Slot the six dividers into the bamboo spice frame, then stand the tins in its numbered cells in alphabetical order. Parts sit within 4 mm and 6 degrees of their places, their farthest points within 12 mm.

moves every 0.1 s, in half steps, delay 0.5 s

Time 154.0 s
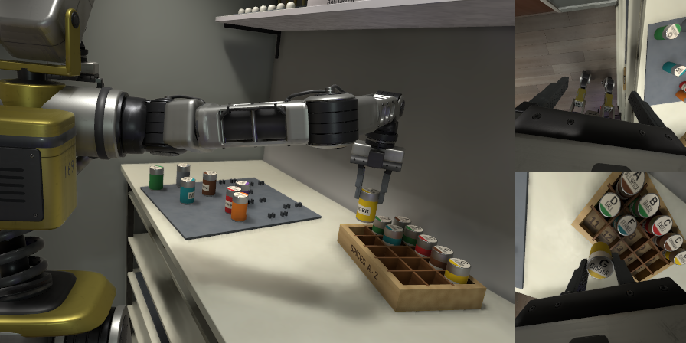C516 R574571466499600501590501457042e527520411 L380545509500600500599500514110e317501476

hold
hold
R499500502
hold
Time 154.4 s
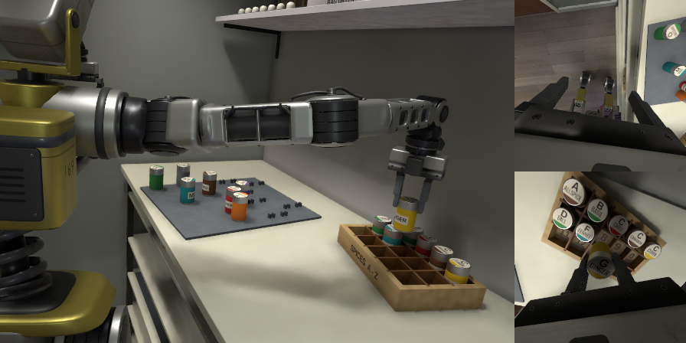C516 R588571458500600500582500443042e529521417 L380545509500600500599500514110e317501476

R499510502
R499528502
R501546503
R500562500
R500564500e502524496
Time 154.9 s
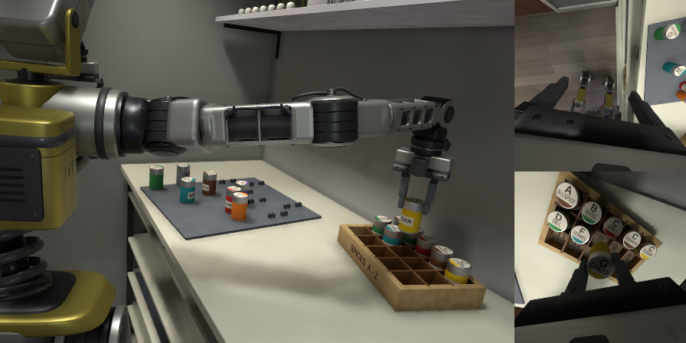C516 R589571458500600500582500443042e529521418 L380545509500600500599500514110e317501476

R500558500
R499548502
R498538499
R500526500
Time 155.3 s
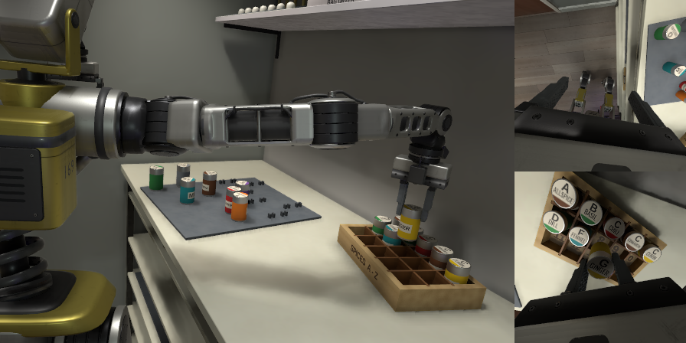C516 R589579458500600500582500443042e529523418 L380545509500600500599500514110e317501476

R500516500
R500508500
hold
hold
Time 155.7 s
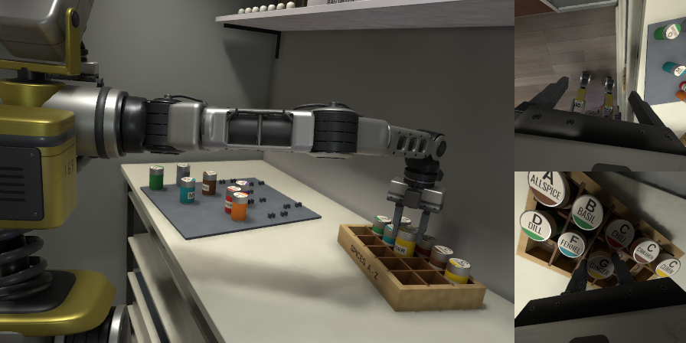C516 R589590458500600500582500443042e530526418 L380545509500600500599500514110e317501476

R500502500500500500514
hold
hold
hold
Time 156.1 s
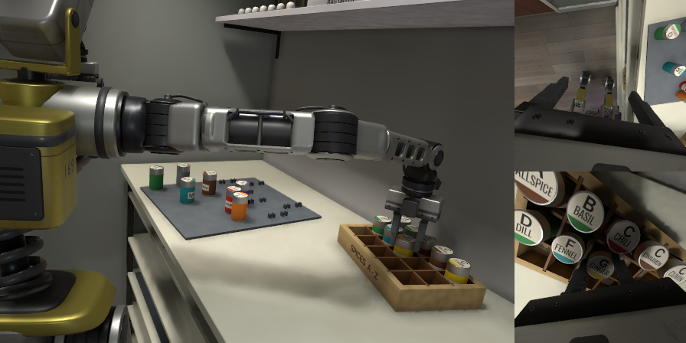C516 R589594458500600500582500443042e530527419 L380545509500600500599500514110e317501476

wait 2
R500482500
R497460501
R488428505500498500500
R473410513500492500500
R439426532500482500500e491480469
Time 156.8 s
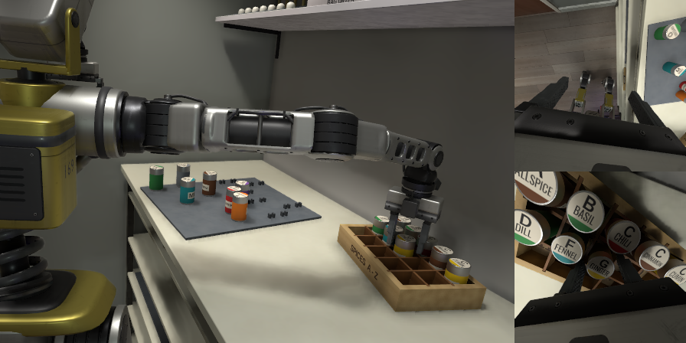C516 R589595458500600500582500443056e530527419 L380545509500600500599500514110e317501476

R408458550500474500500e489488463
R390482559500470500500
R382496562499470502500
R381500564501468503500
